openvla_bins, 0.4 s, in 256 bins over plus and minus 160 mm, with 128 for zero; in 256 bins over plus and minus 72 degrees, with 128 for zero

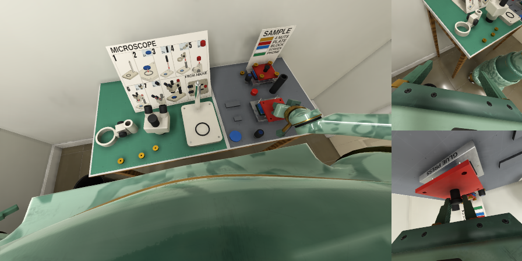R 379 -113 610, 13 -42 90, -98 -17 7, 27. L -609 210 422, 41 -30 86, 83 51 -22, 110. Base. Camera 619, 0 -40 -92

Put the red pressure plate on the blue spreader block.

129 122 132 128 128 128 0 128 128 128 128 128 128 255 128 128 128
